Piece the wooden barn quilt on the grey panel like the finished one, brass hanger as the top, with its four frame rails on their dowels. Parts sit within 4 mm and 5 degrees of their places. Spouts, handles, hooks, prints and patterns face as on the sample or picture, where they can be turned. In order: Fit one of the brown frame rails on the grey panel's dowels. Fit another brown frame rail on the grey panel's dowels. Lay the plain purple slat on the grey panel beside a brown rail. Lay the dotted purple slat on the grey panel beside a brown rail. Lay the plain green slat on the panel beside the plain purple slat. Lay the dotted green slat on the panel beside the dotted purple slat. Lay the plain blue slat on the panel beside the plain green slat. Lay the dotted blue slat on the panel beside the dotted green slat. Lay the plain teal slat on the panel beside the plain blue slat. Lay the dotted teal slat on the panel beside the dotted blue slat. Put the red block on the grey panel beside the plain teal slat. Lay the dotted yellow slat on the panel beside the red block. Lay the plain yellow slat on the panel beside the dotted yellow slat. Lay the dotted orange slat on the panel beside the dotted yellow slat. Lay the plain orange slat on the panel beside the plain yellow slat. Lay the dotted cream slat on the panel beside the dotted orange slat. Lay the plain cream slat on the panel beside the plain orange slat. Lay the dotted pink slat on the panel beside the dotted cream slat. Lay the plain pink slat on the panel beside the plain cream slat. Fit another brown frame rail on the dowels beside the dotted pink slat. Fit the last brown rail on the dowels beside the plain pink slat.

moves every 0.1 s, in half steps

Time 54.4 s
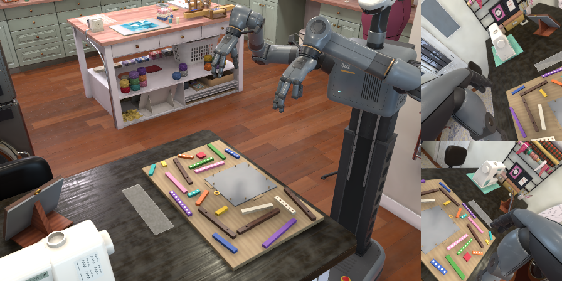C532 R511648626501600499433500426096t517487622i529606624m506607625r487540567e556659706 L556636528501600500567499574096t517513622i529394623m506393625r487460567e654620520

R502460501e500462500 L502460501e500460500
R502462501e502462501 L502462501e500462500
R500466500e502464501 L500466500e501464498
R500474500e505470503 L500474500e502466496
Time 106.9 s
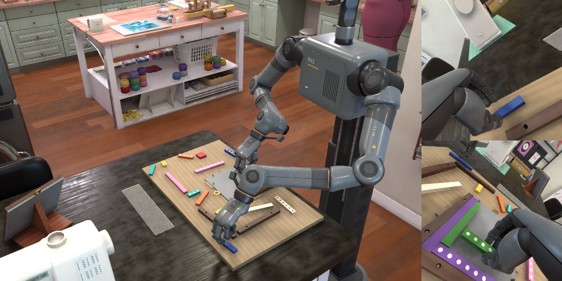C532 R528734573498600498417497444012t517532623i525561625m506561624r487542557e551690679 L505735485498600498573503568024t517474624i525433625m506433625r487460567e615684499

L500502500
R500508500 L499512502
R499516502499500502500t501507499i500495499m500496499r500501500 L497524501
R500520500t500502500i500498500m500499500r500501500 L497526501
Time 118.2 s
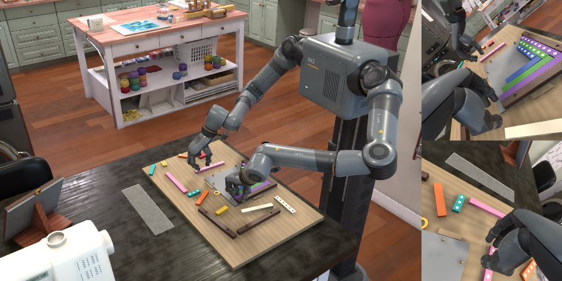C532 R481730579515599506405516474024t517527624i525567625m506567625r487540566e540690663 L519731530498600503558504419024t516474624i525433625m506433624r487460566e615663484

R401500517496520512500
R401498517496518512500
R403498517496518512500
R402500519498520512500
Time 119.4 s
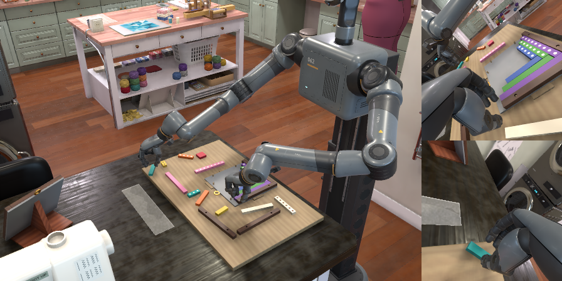C532 R430732588496600499400497509024t517527624i525567625m506567625r487540566e526680646 L519731530498600503558504419024t516474624i525433625m506433624r487460566e615663484

hold
R500514500
R501528498
R501528498
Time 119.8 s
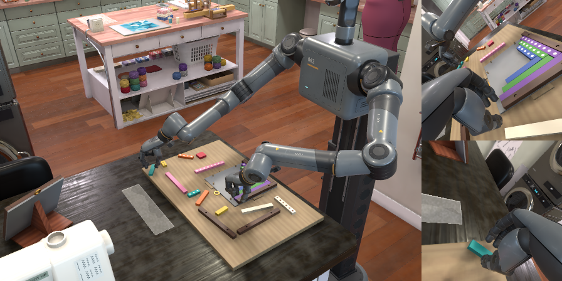C532 R430735588496600499400496509024t517527624i525567625m506567625r487540566e527681645 L519731530498600503558504419024t516474624i525433625m506433624r487460566e615663484

R502522501t500503500i500496500m500497500
R502514501t500505500i499493500m500495500
Rm500495500
R500502500t500505500i499494499m500495500
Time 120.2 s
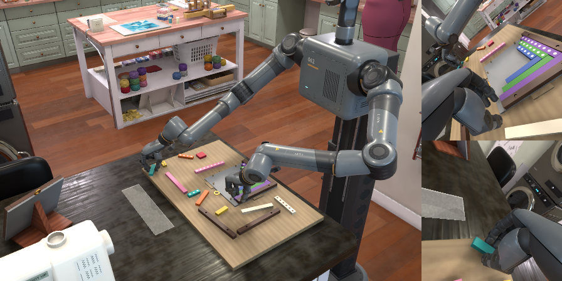C532 R430738588496600499400496509016t517530624i525561625m506563625r487540566e527681644 L519731530498600503558504419024t516474624i525433625m506433624r487460566e615663484

Rt500501500i500497499m500497500
Rt500504499i500496499m500499499
R500498500t501509497i500495498m500497498r500500498
R500486500t501512497i500494498m500496498r500500497
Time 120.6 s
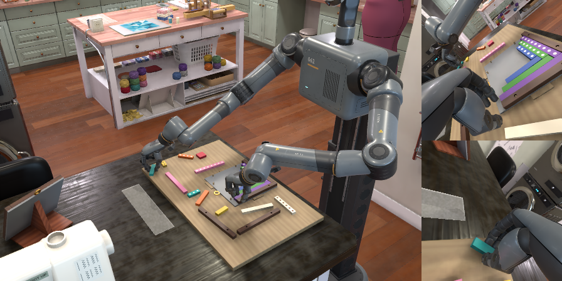C532 R430738588496600499400496509013t517531624i525560625m506561624r487540566e527681644 L519731530498600503558504419024t516474624i525433625m506433624r487460566e615663484

R502472501t501511497
R510468498502490501500i499493498r500500497
R522472496502478501500m500495498r500500497
R536482492500470500500r500500497
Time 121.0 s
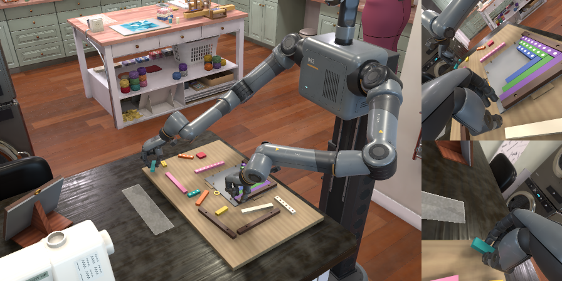C532 R432732587496600499400496501013t516531623i525560625m506561624r487540562e528682649 L519731530498600503558504419024t516474624i525433625m506433624r487460566e615663484

R547490488498466499500
R552496486498464499500r500500497
R554498487500464500500
R554500487501464498500
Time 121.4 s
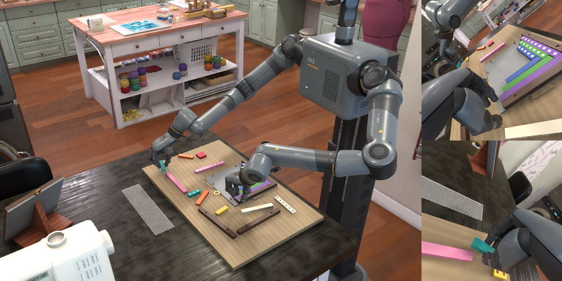C532 R443731584496600498403496475013t516531624i525560625m506561624r487540559e532684659 L519731530498600503558504419024t516474624i525433625m506433624r487460566e615663484

R552500486501464498500t502511497r500501499e507494542
R552500486500464500500
R552502486498464499500
R552500486498464499500r500501499
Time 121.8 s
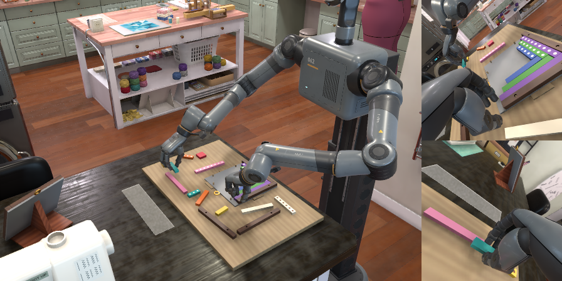C532 R455732581497600497414496450013t517531624i525560625m506561624r487541558e534683667 L519731530498600503558504419024t516474624i525433625m506433624r487460566e615663484

R552500486501464498500
R552500486501464498500
R552500486500464500500
R552500486498464499500
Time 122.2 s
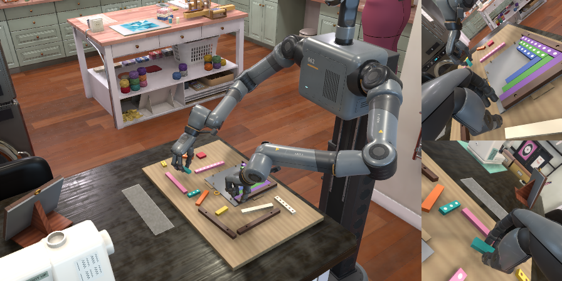C532 R466732578497600497431496428013t517531624i525560625m506561624r487542557e534681673 L519731530498600503558504419024t516474624i525433625m506433624r487460566e615663484

R552500486499464497500
R552500486501464498500
R552500486500464500500
R552500486500464500500
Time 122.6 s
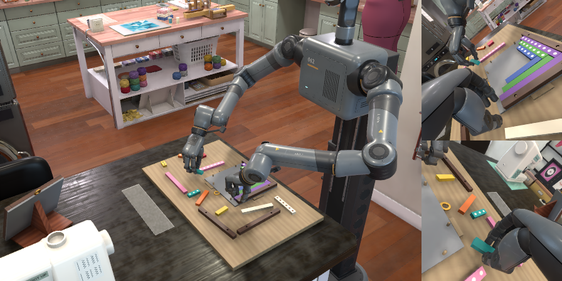C532 R478732576498600497452496412012t517531624i525560625m506561624r487542557e533677677 L519731530498600503558504419024t516474624i525433625m506433624r487460566e615663484

R552500486500464500500
R552498486500464500500
R552498486501464498500
R552500486501464498500
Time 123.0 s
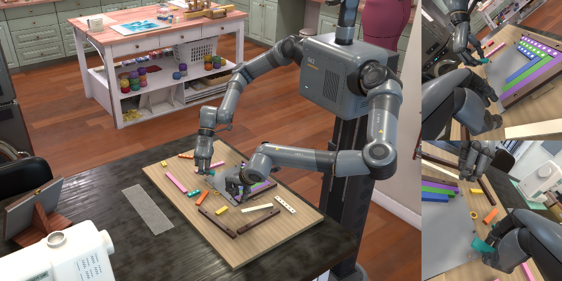C532 R488732573499600497475496403012t517531624i525560625m506561624r487542557e531673679 L519731530498600503558504419024t516474624i525433625m506433624r487460566e615663484

R552500486499464497500
R552500486498462499500
R554500487500462500500
R552498486500464500500
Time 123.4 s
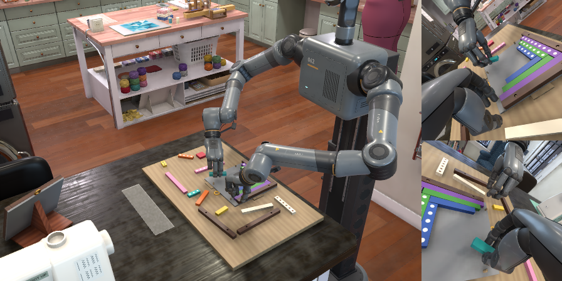C532 R501732570500600496506496400012t517531624i525560625m506561624r487542557e529671678 L519731530498600503558504419024t516474624i525433625m506433624r487460566e615663484

R552500486501464498500
R553500485501464498500
R553500485500464500500
R552500486500464500500
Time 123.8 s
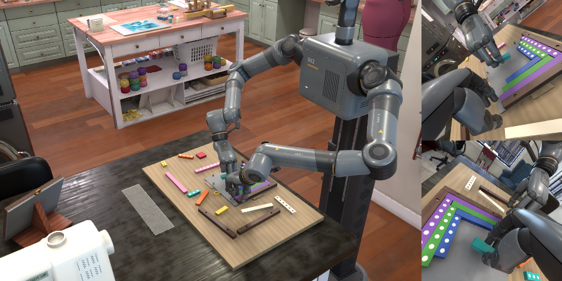C532 R511732567501600497530497405012t517531624i525560625m506561624r487542557e527670675 L519731530498600503558504419024t516474624i525433625m506433624r487460566e615663484

R551504488501466498500
R540506489501468498500
R527506491500474500500
R514504494500486500500
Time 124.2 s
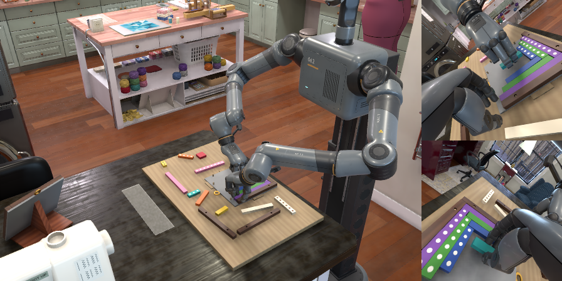C532 R521733564502600497554497416012t517531624i525560625m506561624r487542557e525671670 L519731530498600503558504419024t516474624i525433625m506433624r487460566e615663484

hold
hold
R501506503501504498500 L483502511
R501514503501506498500t501508498i500495499m500497499r500501500 L460504520
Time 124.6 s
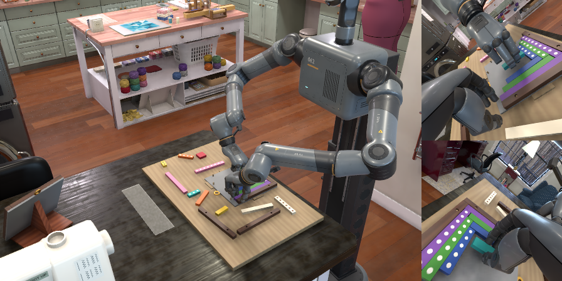C532 R522734564502600498556497417012t517531624i525560625m506561624r487542557e525671669 L518731530498600503558504419024t516474624i525433625m506433624r487460566e613663484

R501518503t500503500i500498500m500499500 L432502532
R501516503t500499500i500501500m500501500r500499500 L412502544
R502512501t500499500m500501500r500499500 L403500549
R502506501t500498500i500502500m500502500 L403500549
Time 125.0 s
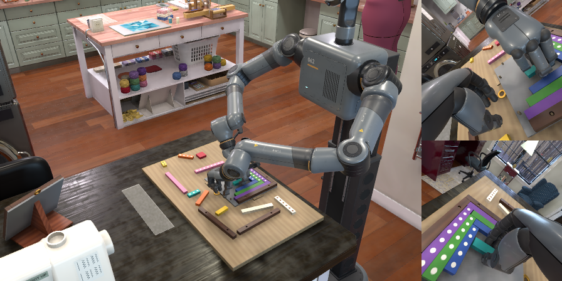C532 R522737565503600498554497416016t517529624i525561625m506562625r487542557e526673669 L500732539499600504558504419024t516474624i525433625m506433624r487460566e596666494

Rt500498500i500503500m500503500 L403502549500500500500
Rt500496500i501506500m500504500r500500502 L406508546
Rt500498500r500499505 L424512537
Rm500502500r500499505 L449516525499500502500
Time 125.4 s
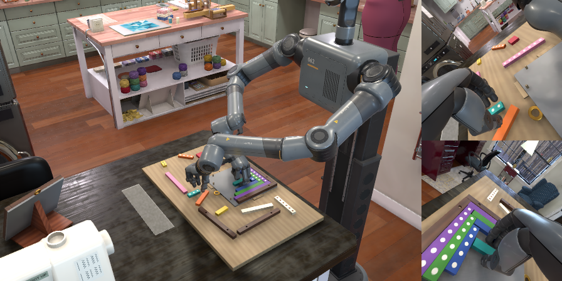C532 R522738565503600498554497416023t516526624i525566625m506566624r487541559e526673669 L481734549500600504558503418024t516474624i525433625m506433624r487460566e578664512

Rm500502500r500499506 L474512511
Rr500500505
Rr500500504
hold
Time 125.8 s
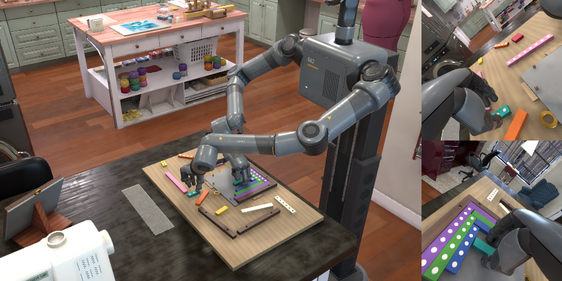C532 R522737565503600498554497416024t516526624i525568625m506567624r487540566e526673669 L478735551499600503558503418024t516474624i525433625m506433624r487460566e574664517

hold
hold
R498500504488500492500m500501501
R498496504477498484500m500501501
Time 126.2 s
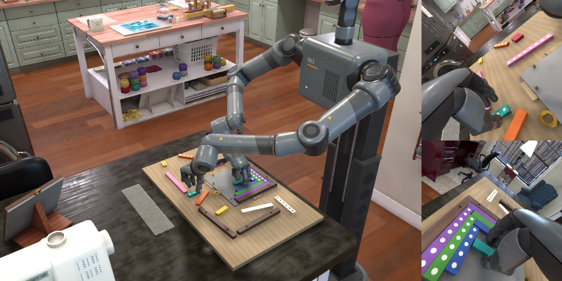C532 R522737565504600497554495416024t516526624i525568625m506567624r487540566e526673670 L478735551499600503558503419024t516474624i525433625m506433624r487460566e575664517

R495496504473498482500
R495496506472498484500 L502502501
R495496506471498483500 L500512500
R498498504473498482500 L498522499
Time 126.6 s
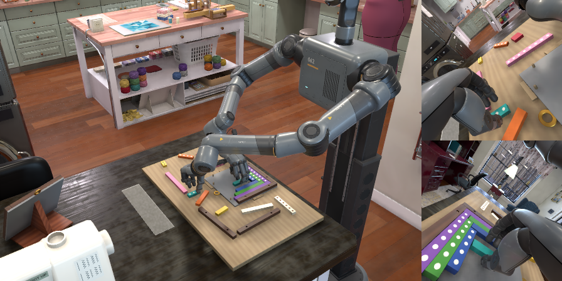C532 R522736565518595474553468421025t517527624i525568625m506568625r487540566e531676674 L478736550499600503558503419024t516474624i525433625m506433624r487460566e575664518

R504498493483498489500 L500526500
R511500483 L500522500t500497500i500505499m500502500
R516500477 L500514500t500495500i499507499m500505500
R517500480 L500506500t500495500
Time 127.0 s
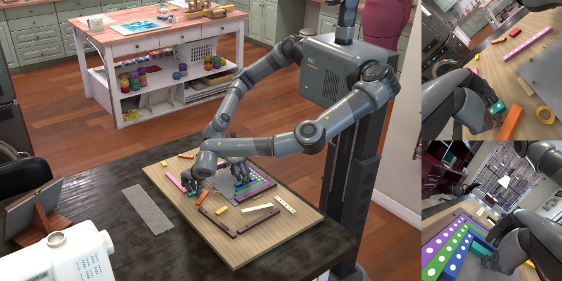C532 R523735563523591467552460424024t517527624i525568625m506568625r487540566e532679673 L478741551499600504558503419021t516472624i525435625m506434624r487460566e573665521

R514500487 L500502500t500495500i500504500m500505500
R507498495 L499500502t501500500i500499500m500505500
R497486505 Lt501498500i500501500m500501500
R488474514501502498500t500498500i500501500m500501500 L499498502t501494498i500502499m500501499r500500499
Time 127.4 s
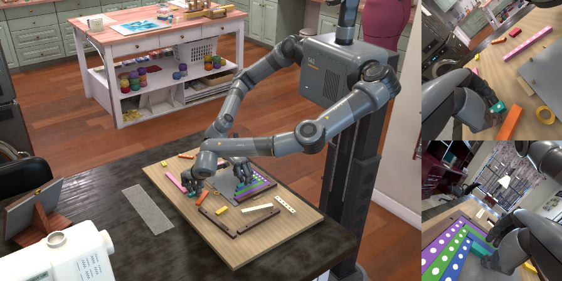C532 R525734561523592467552460424024t517527624i525568625m506568625r487540566e532679673 L478741551499600503558503419015t517470624i525438625m506439625r487460566e573665522

R485474519503510499500t500493500i501507500m500507500 L500486500t500489497i500504499m500502498r500500497
R484482523505522498500t500492500i501508500m500508500e500474538 L503472499t500488497i500505499m500504498e507490474
R479490532507530499500 L508466502499490502500m500505498r500500497
R473494540510534498500 L514472507500478500500t501490497i500506498r500500497
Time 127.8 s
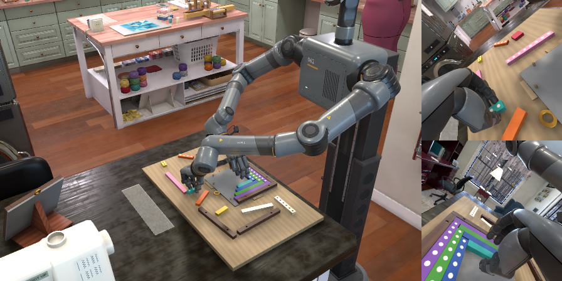C532 R521730566519593468540462416039t516519624i526575625m506575625r487540566e533674680 L478736551499600503560503420013t516468623i525439625m506438624r487460563e575664516

R468496544510534498500 L526484511500470500500r500500497
R466498543510534498500 L533490515500466500500r500500497
R465500545510536498500 L538496518500464500500
R465500545509536500500 L537498519502464501500r500499497
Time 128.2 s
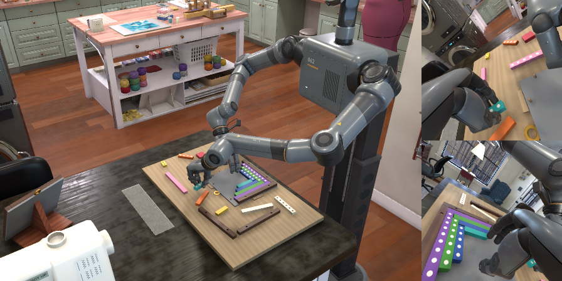C532 R514730576513595471515469406041t516519624i526576625m506576625r487540566e536667690 L484734554498600502578503437013t516468623i525439624m506438624r487460560e584667505

R465500545509536500500 L539502520502464501500
R466500543510536498500 L537502519500464500500
R466500543510536498500 L536500518501464498500r500499499
R466500543510536498500 L534498517500464500500e534534504
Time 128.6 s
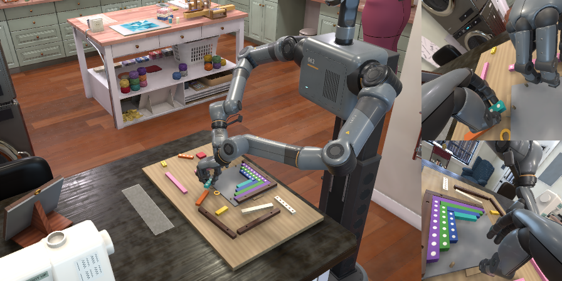C532 R506730586506597475489476404041t516519624i526576625m506576625r487540566e540661698 L493734558498600502592503460012t516468623i525439624m506438624r487459557e593674503

R466500543508536497500 L536500517500464500500e532534508
R466500543510536498500 L536502517500464500500r500499499
R466500543510536498500 L536500517500464500500
R465500542509536500500 L536500518500464500500
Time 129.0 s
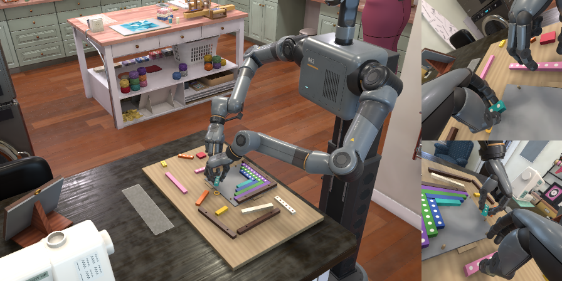C532 R498730595502598481463483409041t516519624i526576625m506576625r487540566e547663702 L501733561497600501599503486012t516468623i525439624m506438624r486458556e601682505

R465500542509536500500 L536500518500464500500
R466500543510536498500 L536500517500464500500
R465500545512536499500 L536500517498464499500
R465502542512536499500 L536502517498466499500
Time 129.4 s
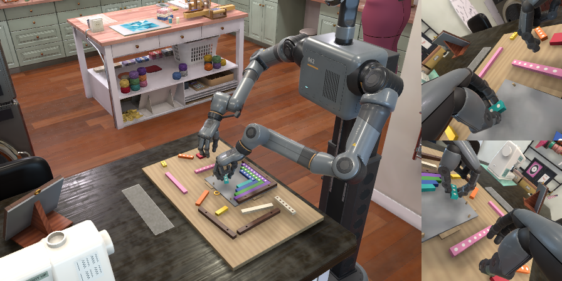C532 R491730605499599488439490421041t516519624i526576625m506576625r487540566e555668704 L508733565497600500599503514012t516468623i525439624m506438624r486457556e606689511

R465506542510536498500 L536500518500466500500
R465510541510534498500 L536500518500464500500e509522531
R474514534509530500500 L536504517498464499500e508520533
R482516522507526499500 L535504516498466499500e508520536
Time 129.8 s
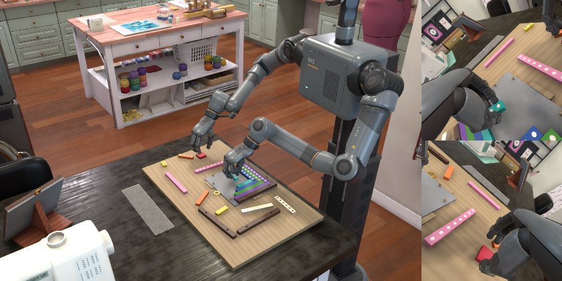C532 R483732614498600495421495439041t516519624i526576625m506576625r487540566e559673702 L516733568497600499592503540012t516468623i525439624m506438624r486457556e608694518

R490510511504516500500 L528506515500470500500e508516533
L520508510500474500500
hold
L504502502501496498500
